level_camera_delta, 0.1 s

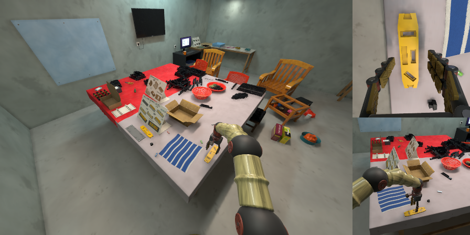R 318 904 589, -1 100 -2, -77 1 63, 72. Base. Camera 974, 0 66 75, 100 0 0

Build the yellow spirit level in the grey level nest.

R521510519501500499500
